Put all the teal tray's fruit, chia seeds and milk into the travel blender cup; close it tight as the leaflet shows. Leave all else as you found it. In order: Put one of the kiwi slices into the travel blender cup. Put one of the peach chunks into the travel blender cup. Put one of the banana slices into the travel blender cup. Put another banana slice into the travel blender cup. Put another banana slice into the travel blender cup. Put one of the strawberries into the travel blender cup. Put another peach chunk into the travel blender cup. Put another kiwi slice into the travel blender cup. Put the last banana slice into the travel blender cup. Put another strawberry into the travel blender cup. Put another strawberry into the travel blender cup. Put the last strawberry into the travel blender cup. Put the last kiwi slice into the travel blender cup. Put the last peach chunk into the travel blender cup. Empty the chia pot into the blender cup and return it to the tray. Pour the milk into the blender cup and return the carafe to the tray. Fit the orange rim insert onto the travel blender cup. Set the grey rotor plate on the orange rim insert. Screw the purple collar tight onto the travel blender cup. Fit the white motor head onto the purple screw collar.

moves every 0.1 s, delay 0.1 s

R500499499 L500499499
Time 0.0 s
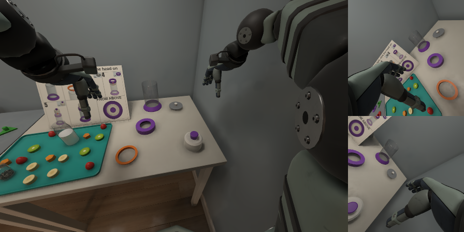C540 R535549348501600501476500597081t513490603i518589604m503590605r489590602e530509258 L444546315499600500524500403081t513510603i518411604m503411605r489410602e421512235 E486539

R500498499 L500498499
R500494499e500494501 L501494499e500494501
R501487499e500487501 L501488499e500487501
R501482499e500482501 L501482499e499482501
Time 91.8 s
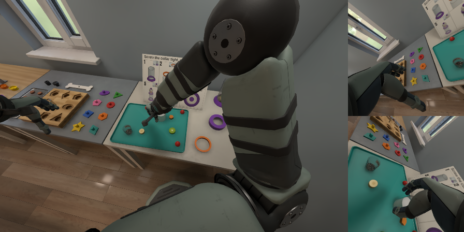C554 R472622334501600500441500581043t513512605i520567605m505567605r492534555e522515288 L399579302500600500535500406081t513510603i518411604m503411605r489410602e390530215 E480554

R458529491500498501500e480535528
R470526494e485532523
R483521496501498500500e490526517
R493512497e495515510
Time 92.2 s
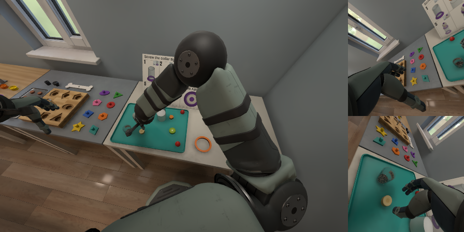C554 R455634330500600500439500579043t513512605i520567605m505567605r492534555e513529298 L399579302500600500535500406081t513510603i518411604m503411605r489410602e390530215 E480554

hold
hold
hold
R500514500
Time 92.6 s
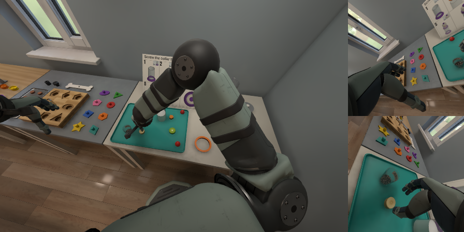C554 R454636330500600500438500579043t513512605i520567605m505567605r492534555e511532301 L399579302500600500535500406081t513510603i518411604m503411605r489410602e390530215 E480554

R499528499t500502500i500499500m500498500e496527517
R499530499499500501500t500504499i499498500
R501524500t500501500i500499500m500499500
R502513499t500503500i500498501m500498500
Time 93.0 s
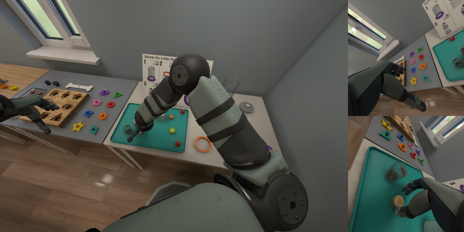C554 R453647330500600499439500579039t513514604i520566605m505566605r492534555e510541306 L399579302500600500535500406081t513510603i518411604m503411605r489410602e390530215 E480554

Rt500499500i500500501m500499500
hold
Rt500501500i500498500m500498500
Rt500505500i500494499m500495500
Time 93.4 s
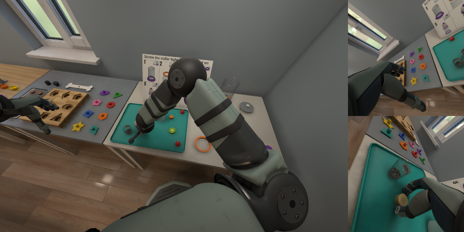C554 R454649330500600500439500579039t513514604i520565606m505565605r492534555e509543307 L399579302500600500535500406081t513510603i518411604m503411605r489410602e390530215 E480554

Rt500509500i500493499
Rt500504500i500494500m500495500
Rt500504500i500495500m500495500
Rt500499500i500495500m500499500
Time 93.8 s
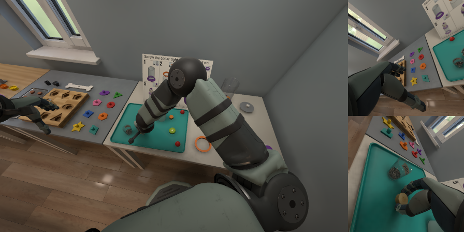C554 R454649330500600500439500579028t513519605i520559605m505560605r492534555e509543306 L399579302500600500535500406081t513510603i518411604m503411605r489410602e390530215 E480554

Rt500504499i500499499m500499499
Rt500506499r500500498
Rt501507499m500498499
Ri499499500r500500497
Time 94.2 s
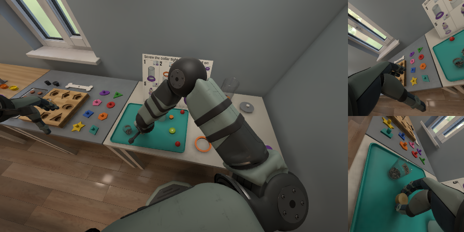C554 R454649330500600500439500579026t513520604i520558605m505559605r492534554e509543306 L399579302500600500535500406081t513510603i518411604m503411605r489410602e390530215 E480554

Rt500504499i499498500
Rm500497500r500501498
Ri500497500
R501498499
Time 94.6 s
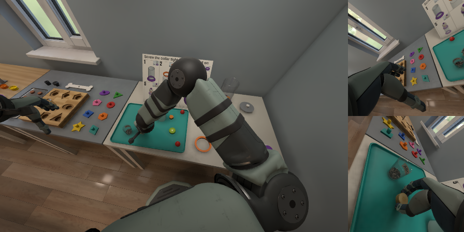C554 R454649330500600500439500579025t513521604i520558605m505559605r492534552e509543307 L399579302500600500535500406081t513510603i518411604m503411605r489410602e390530215 E480554

R502489500
R505477501500501500500
R514466502500502500500m500497499r500500499
R525459504t500505499
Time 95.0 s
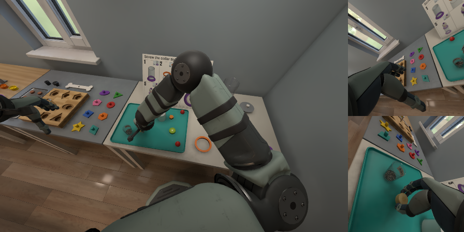C554 R455642330500600500439500580025t513520604i520557606m505559605r492535551e511539305 L399579302500600500535500406081t513510603i518411604m503411605r489410602e390530215 E480554

R537457506501502500500
R545460508500502500500
R550464510500502500500t501505499
R552467510
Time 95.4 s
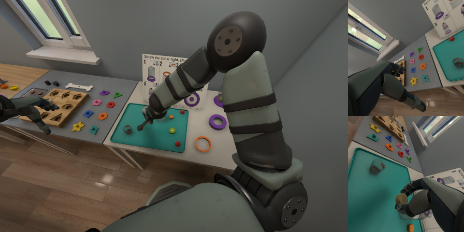C554 R471624334499600500442499581025t513521604i520557605m505558605r492535550e527524303 L399579302500600500535500406081t513510603i518411604m503411605r489410602e390530215 E480554

R554470510500501499500r500500499
R555473511500502499500e561489489
R555475513500502500500e562495488
R555478514
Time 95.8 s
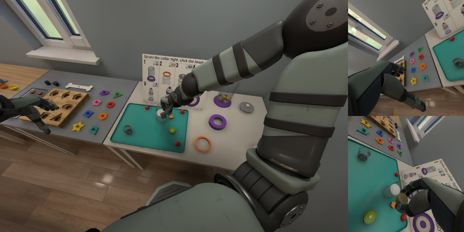C554 R495611339500600500444500583025t513521604i520557606m505558605r492535549e554515298 L399579302500600500535500406081t513510603i518411604m503411605r489410602e390530215 E480554

R555480517500502500500
R556481520
R555484523500502499500
R555487525500502499500
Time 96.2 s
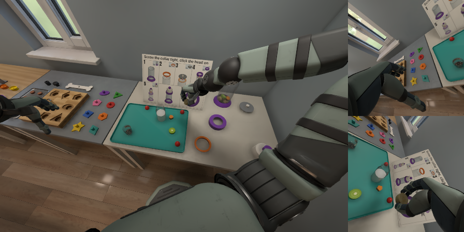C554 R520603347499600500446499584025t513521604i520557606m505558605r492535549e579517290 L399579302500600500535500406081t513510603i518411604m503411605r489410602e389530215 E480554

R554490528500502500500e536521492
R553493530500502500500e540536501
R553497532500502499500e531535505
R552499534501502499500
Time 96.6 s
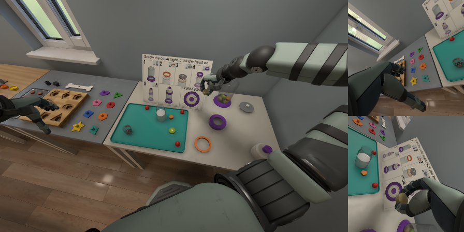C554 R543599360499600499448500586025t513521604i520557606m505558605r492535549e596528286 L399579302500600500535500406081t513510603i518411604m503411605r489410602e389530215 E480554

R550501536501502499500
R547502536
R547504536500501500500
R548506536500502500500
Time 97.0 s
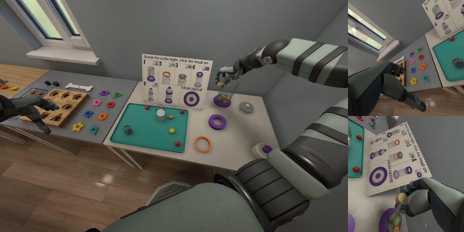C554 R565601376500600500450500587025t513521604i520557606m505558605r492535549e600535290 L399579302500600500535500406081t513510603i518411604m503411605r489410602e389530215 E480554

R546508534
R541509531501502499500
R530511522
R517511512501502500500
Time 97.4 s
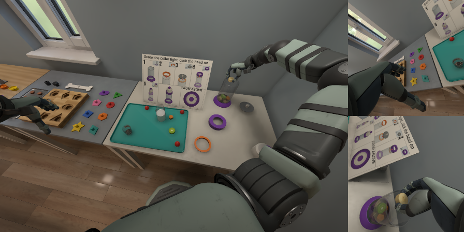C554 R584605390500600499452501588025t513521604i520557606m505558605r492535549e595540299 L399579302500600500535500406081t513510603i518411604m503411605r489410602e389530215 E480554

R507506504501502500500
R501501500
hold
hold
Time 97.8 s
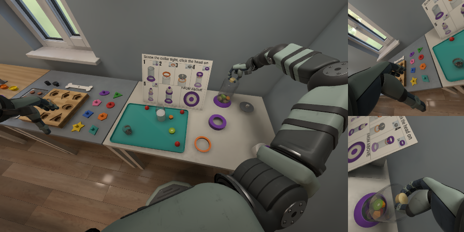C554 R587608393500600500453500589025t513521604i520557606m505558605r492535549e594544302 L399579302500600500535500406081t513510603i518411604m503411605r489410602e389530215 E480554

hold
Rt499505500i500497499
R499498498
R498498497
hold
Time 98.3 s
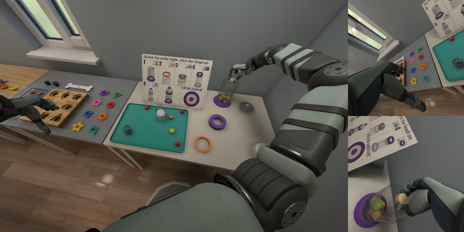C554 R587608393500600500454500589025t512520605i520557605m505558605r492535549e595544302 L399579302500600500535500406081t513510603i518411604m503411605r489410602e389530215 E480554

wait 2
R500498499t501503499i500499500m500498499
R500497499t500501500i500499500m500499500
R499496499t500499500i500501500m500501500
R499495498
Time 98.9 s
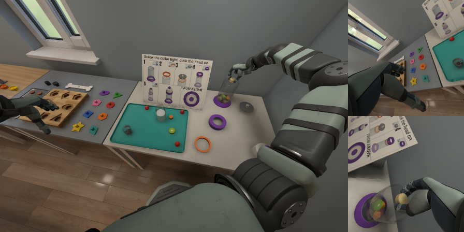C554 R587607393500600500454500589025t512520605i520557605m505558605r492535549e595543302 L399579302500600500535500406081t513510603i518411604m503411605r489410602e389530215 E480554

R500494498t500499500i500502500m500502500
R498493498500499500500t500501500i500499500m500499500
R487491495500495499500t500498500i500502500m500502500
R474489490500491498500t500494500i500506500m500506500r500500501
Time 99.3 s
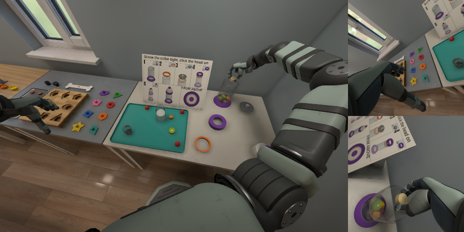C554 R587605393500600500453500588028t512519605i520558605m505560605r492535549e594542302 L399579302500600500535500406081t513510603i518411604m503411605r489410602e389530215 E480554

R458492484501490497500t500493500i500508500m500507500r500499503
R445497480501491497500r500499504e497488494
R440501478500492498500t501498500m500502500r500499504
R439504478500492498500r500500503
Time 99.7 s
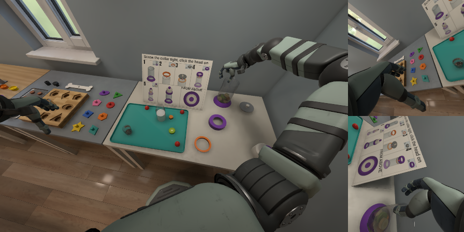C554 R570603387504600501442501581040t512513605i521565605m505566605r492534552e593537299 L399579302500600500535500406081t513510603i518411604m503411605r489410602e389530215 E480554

R439507479500492498500r500500502
R438509481500491498500i499500500
R438510484500490498500r500500501
R438510486500490498500
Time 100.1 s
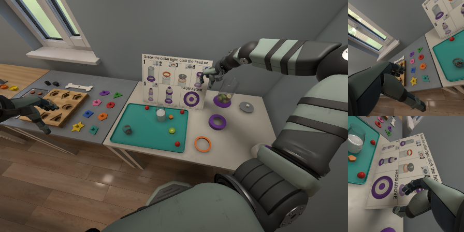C554 R542606378507600502432504573041t513512605i520566605m505566606r492534555e586532301 L399579302500600500535500406081t513510603i518411604m503411605r489410602e389530215 E480554

R437512488500490498500
R438514490500490498500e461503521
R438515493501490498500
R439516496501490498500
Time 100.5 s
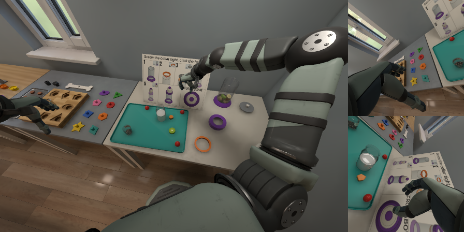C554 R515612373511599503421507561041t513512605i520566605m505566606r492534555e571531309 L399579302500600500535500406081t513510603i518411604m503411605r489410602e389530215 E480554

R439517498500491498500
R438518500500491498500
R440519502501492499500
R442521502501493499500
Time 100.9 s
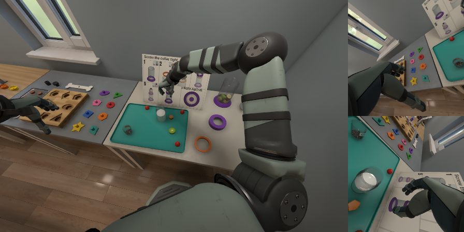C554 R487619373514599505414510549041t513512605i520566605m505566606r492534555e548536316 L399579301500600500535500406081t513510603i518411604m503411605r489410602e390530215 E480554

R444523501500492498500
R449524501500491498500
R464523501501490498500
R480520501501491498500
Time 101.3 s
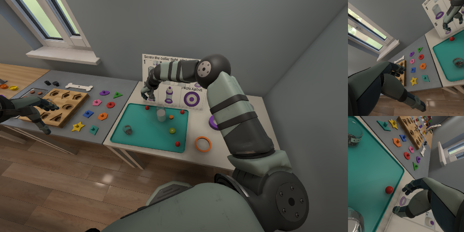C554 R462630374516598507408513538041t513512605i520566605m505566606r492534555e525549318 L399579301500600500535500406081t513510603i518411604m503411605r489410602e390530215 E480554

R492511500501495500500
hold
hold
R502499499500500500500
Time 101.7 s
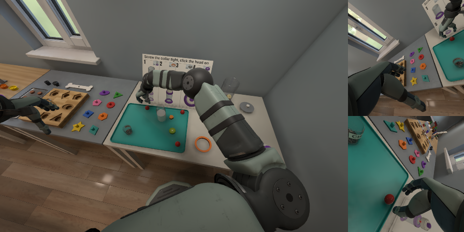C554 R456636374517598509406514530041t513512605i520566605m505566606r492534555e518557317 L399579301500600500535500406081t513510603i518411604m503411605r489410602e390530214 E480554

hold
R501502499
R501514498
R501526497t500502500i500498500m500498500
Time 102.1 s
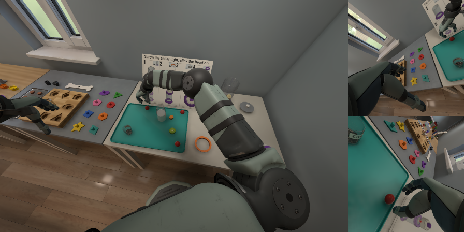C554 R456636374517598509406514530041t513513605i520566605m505566606r492534555e518557317 L399579301500600500535500406081t513510603i518411604m503411605r489410602e390530215 E480554

R501528498t500505499
R501523499t500507499i500497500m500497499r500500498
R501513498t500502500i500499500m500499500r499500500
Rt500498500r500500501
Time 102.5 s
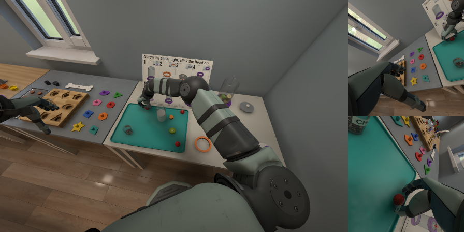C554 R455647373517598509406514530035t513516604i520564605m505565605r492534555e517564318 L399579301500600500535500406081t513510603i518411604m503411605r489410602e390530214 E480554

Rr500500501
R502499499t500501500i500498500m500498500
Rt500505500i500495500m500495500
Rt500505500m500495500
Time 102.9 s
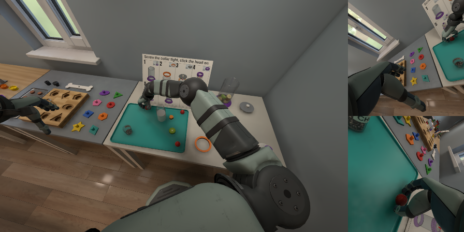C554 R455648373517598509406514530036t513515604i520563605m505564605r492534556e517565318 L399579301500600500535500406081t513510603i518411604m503411605r489410602e390530215 E480554

Rt500505500i500495500m500495500
Rt500504500i500495500m500495500
Rt500504500i500495500m500495500
Rt500501500i500499500m500499500
